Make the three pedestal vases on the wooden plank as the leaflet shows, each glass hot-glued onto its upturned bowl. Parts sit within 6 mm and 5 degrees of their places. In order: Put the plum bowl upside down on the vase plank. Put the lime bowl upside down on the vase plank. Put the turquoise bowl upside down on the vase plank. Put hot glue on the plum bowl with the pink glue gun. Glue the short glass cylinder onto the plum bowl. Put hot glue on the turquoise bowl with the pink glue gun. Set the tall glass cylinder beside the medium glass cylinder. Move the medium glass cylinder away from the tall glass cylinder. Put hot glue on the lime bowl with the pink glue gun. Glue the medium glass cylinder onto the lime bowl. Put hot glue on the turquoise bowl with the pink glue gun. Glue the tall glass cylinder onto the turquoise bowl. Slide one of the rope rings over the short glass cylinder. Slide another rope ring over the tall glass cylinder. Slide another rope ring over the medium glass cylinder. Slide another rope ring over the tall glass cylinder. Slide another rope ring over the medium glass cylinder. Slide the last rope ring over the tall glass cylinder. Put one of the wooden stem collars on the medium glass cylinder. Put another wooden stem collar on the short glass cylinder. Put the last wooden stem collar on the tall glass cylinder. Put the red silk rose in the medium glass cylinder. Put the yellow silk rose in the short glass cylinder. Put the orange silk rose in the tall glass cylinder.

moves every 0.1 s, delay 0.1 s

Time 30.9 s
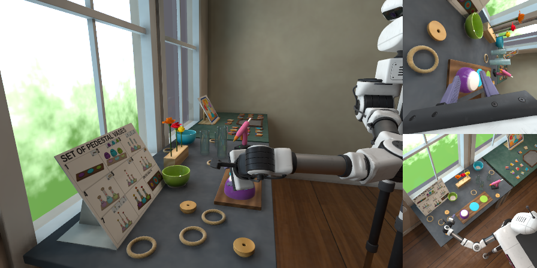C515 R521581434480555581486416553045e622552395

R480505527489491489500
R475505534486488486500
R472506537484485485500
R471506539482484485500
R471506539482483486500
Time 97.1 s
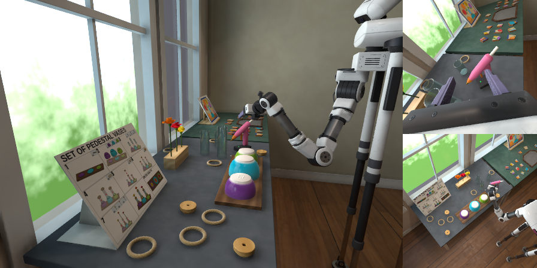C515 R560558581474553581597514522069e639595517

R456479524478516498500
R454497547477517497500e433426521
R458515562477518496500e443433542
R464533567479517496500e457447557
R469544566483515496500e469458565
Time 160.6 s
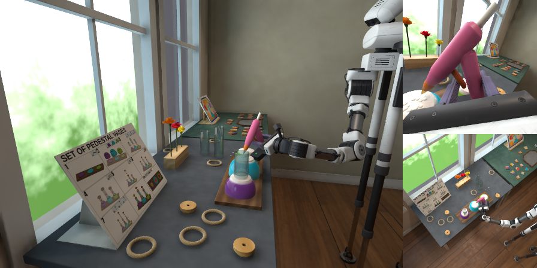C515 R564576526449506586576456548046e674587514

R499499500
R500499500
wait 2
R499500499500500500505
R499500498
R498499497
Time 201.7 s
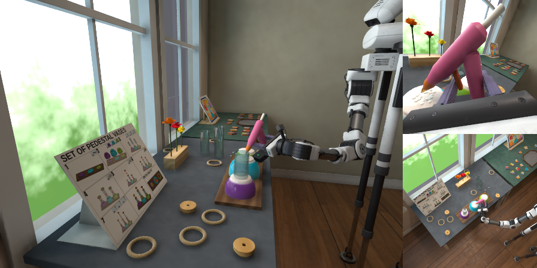C515 R565576520449506586576456548052e673585512

R503500502
R503500502
R502499502
R502498502
R500495503
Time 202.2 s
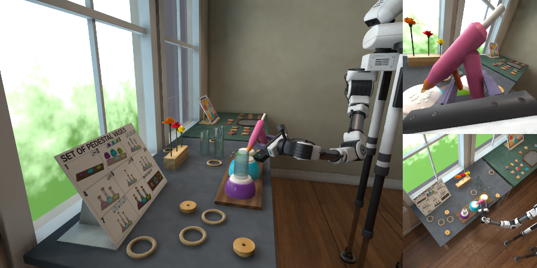C515 R566576521449506586576456548052e674587512

R498492504500500501500
R497486512499501502500
R498480525498503503500e499500502
R500479545497505505500e499505508
R503483565496507508500e500512517
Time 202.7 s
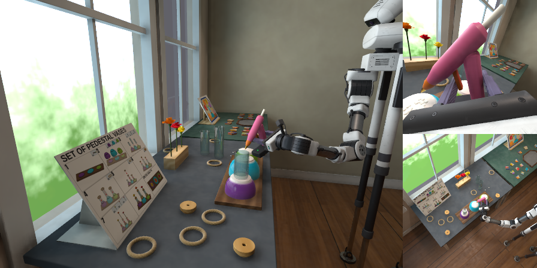C515 R565570526451506587578458547052e674587513

R506492581495508510500e500518525
R507502588495509511500e500519529
R508511591496510511500e500518532
R508517591496510512500e499516532
R508524589496510512500e499514531
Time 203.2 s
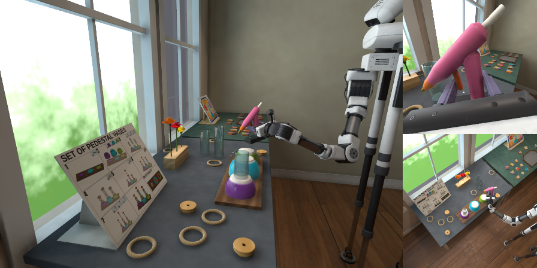C515 R568568567463507593589476538052e673595525

R507530586496509512500e498511530
R506536576497508510500e498509527
R505541561498507509500e499507522
R504541542499505506500
R502536523499503503500
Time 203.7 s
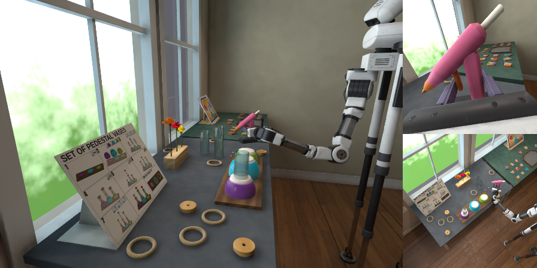C515 R571584608476507597597497524052e672600540

R500527509
R499518502
R500511500
R500508499
hold
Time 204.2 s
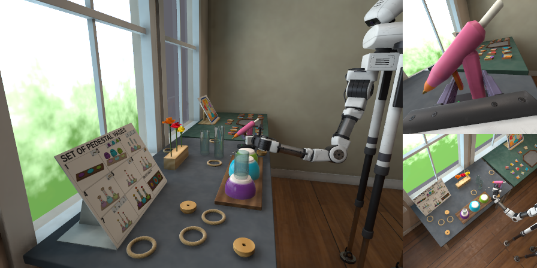C515 R572597615479506598598500521052e673602544

hold
hold
R499503500500500500517
hold
hold
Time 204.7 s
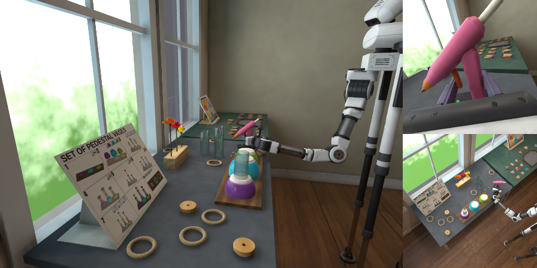C515 R572598615479506598598500521052e673602544

hold
hold
hold
R501500499
R502499494
R502498487499500500500
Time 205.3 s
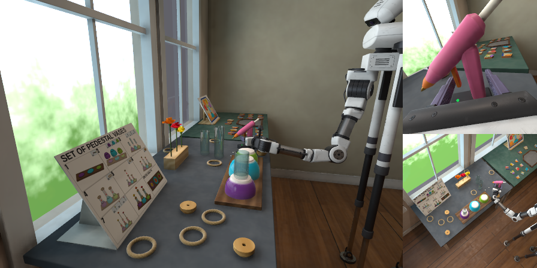C515 R572598615479507598598500521069e673602544

R501494476498499499500
R499489467496499498500
R492477459492497496500e493489476
R483465456486495493500e481479464
R473453456480493489500e466465455
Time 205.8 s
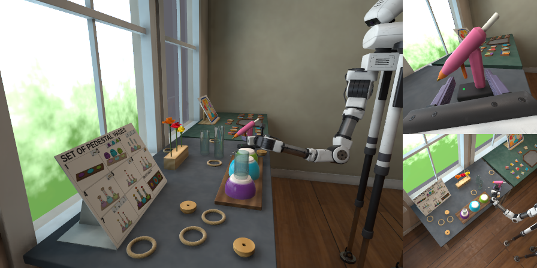C515 R571593601477513596597498524069e673600539

R466448458476491487500e453449452
R458450457473489486500e447434455
R453458458471487485500e444423465
R445468464470485486500e442418483
R439476473471484487500e443417503
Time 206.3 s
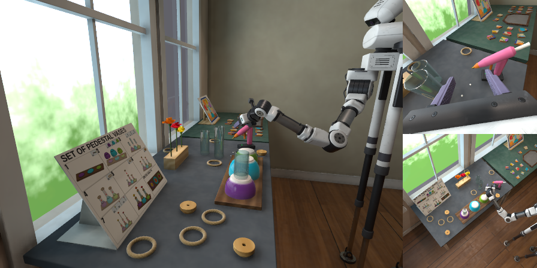C515 R552570578471558576590490543069e650572516

R440481487474485489500e447422523
R448484499477487491500e454430537
R463488506483490494500
R477492507489493497500
R489498504
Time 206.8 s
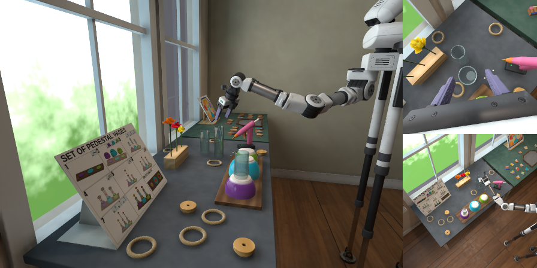C515 R525559572472589536576497565069e625534527

hold
R500502500
hold
hold
hold
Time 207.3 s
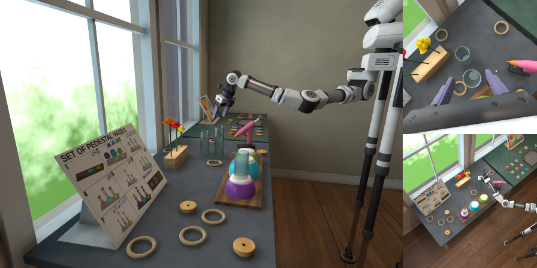C515 R523559573471590532574500567069e623531531

hold
R500505500500500500507
R500512500
R500524500
R499533500
R499538500
